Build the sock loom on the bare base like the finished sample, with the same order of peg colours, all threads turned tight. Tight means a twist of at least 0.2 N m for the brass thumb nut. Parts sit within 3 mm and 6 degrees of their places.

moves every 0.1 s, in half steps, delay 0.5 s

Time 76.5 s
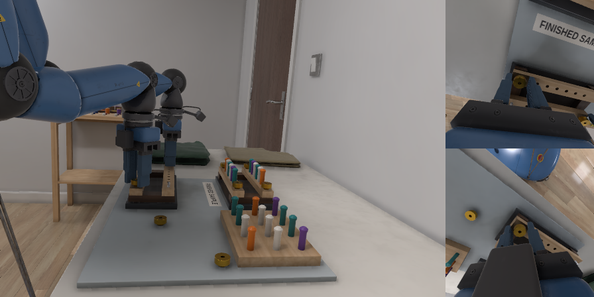C511 R454559427500600500419500558033e427505352 L465559479500600500523500403033e395505439

R498498499500526500500 L500500500500526500500
R498498499500572500500 L500500500500574500500
R498498499500604500500 L500500500500606500500
R498498499500616500500 L500500500500614500500
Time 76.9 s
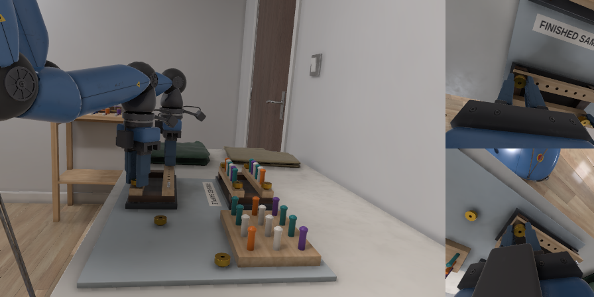C511 R454559427500600500419500558024e427505352 L465559479500600500524500403024e395505439

R498498499500618500500 L500500500500616500500
R498498499500616500500 L500500500500616500500
R497498501500616500500 L500500500500616500500
R499498502500618500500 L500500500500616500500
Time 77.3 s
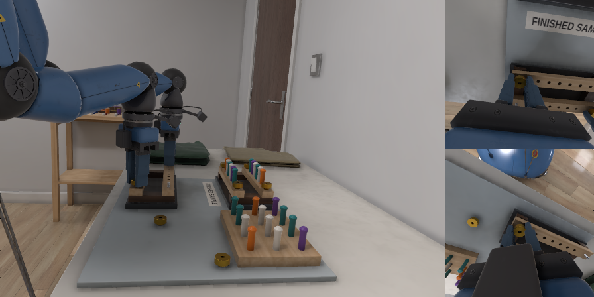C511 R454559427500600500444500583024e427505352 L465559479500600500487500401024e395505439

R499498502500618500500 L500500500500616500500
R499498502500616500500 L500500500500616500500
R499498502500616500500 L500500500500616500500
R499498502500618500500 L500500500500616500500
